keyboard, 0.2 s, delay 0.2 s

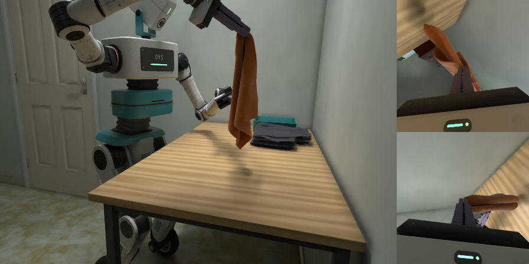R 138 -127 850, 81 45 36, -42 89 -17, 3. L 163 96 979, 18 -1 -98, 87 -46 17, 3. Base. Camera 1120, 0 22 98, 100 -2 0

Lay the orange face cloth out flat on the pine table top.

R> d1 f8 s8 e3 x3 L> d12 r3 w3 i3 l3 x3
